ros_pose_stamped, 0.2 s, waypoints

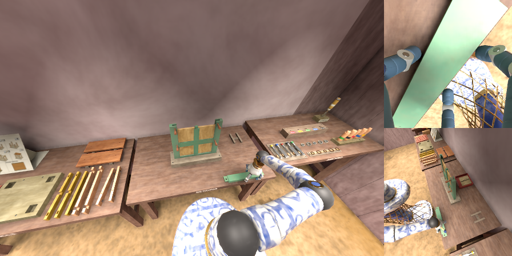R 390 -370 26, -1 0 -100, -100 0 1, 78, tips 0 -47 147, 41 24 147, -41 24 147. Base. Head -10 43. Camera 22 136 939, 72 -13 -68, -18 -98 0
pose: {position: {x: 0.3898, y: -0.3700, z: 0.0259}, orientation: {x: 0.707, y: -0.707, z: -0.003, w: 0.002}}
gripper: {position: 0.0780}
thumb: {thumb_x: 0.0000, thumb_y: -0.0467, thumb_z: 0.1469}
index: {index_x: 0.0409, index_y: 0.0235, index_z: 0.1465}
middle: {middle_x: -0.0408, middle_y: 0.0236, middle_z: 0.1469}
base: {forward: 0.0000, left: 0.0000, turn_left: 0.000}
head: {pan: -0.178, tilt: 0.750}

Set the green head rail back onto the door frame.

pose: {position: {x: 0.3909, y: -0.3704, z: 0.0166}, orientation: {x: 0.706, y: -0.708, z: 0.004, w: -0.001}}
gripper: {position: 0.0560}
thumb: {thumb_x: 0.0000, thumb_y: -0.0343, thumb_z: 0.1470}
index: {index_x: 0.0306, index_y: 0.0174, index_z: 0.1465}
middle: {middle_x: -0.0300, middle_y: 0.0174, middle_z: 0.1469}
base: {forward: 0.0004, left: 0.0002, turn_left: 0.000}
